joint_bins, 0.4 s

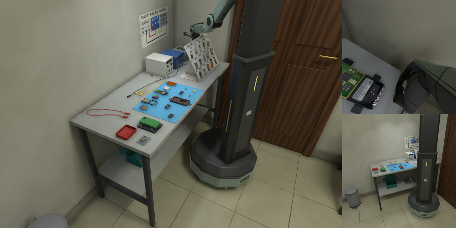R joints 9 32 41 -15 -64 63, 666 -113 833, -13 32 -94, 38 -86 -35, 0, tips 22 46 128, 24 69 131, 8 54 76, -13 52 68. Torso joints 837. Base. Camera -1043 1133 1668, 70 -41 -59, -51 -86 -1

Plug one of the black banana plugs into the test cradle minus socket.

126 133 119 127 131 131 0 128 128 128 128 128 128 128 128 128 128 128 128 128 128 128 128
